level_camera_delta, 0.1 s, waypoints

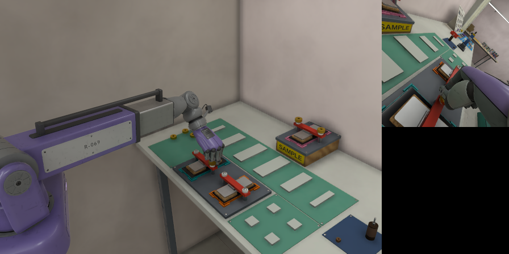R 36 706 971, 1 100 -1, 65 -1 -76, 0, tips 27 56 113, 17 57 121, 7 33 70, -8 29 65, -17 31 57. Base. Camera 766, -3 50 87, 100 7 0

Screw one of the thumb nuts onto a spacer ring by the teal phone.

R493500500500500501519t489463509i498520502m499502514r500501508l500500509 B500500500
